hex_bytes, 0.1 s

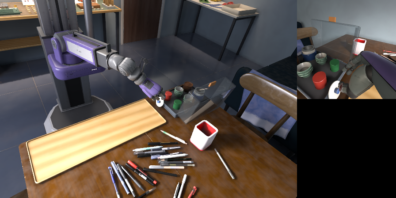R 120 586 735, 43 83 36, 70 -6 -71, 27, tips 15 27 122, 24 68 123, 6 68 123, -9 32 78, -18 32 70. Base. Camera 682, 7 64 76, 99 -10 0

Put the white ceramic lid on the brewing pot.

7C07D680E7C590A844B71800800800800800800800800800800800800800800800800800800
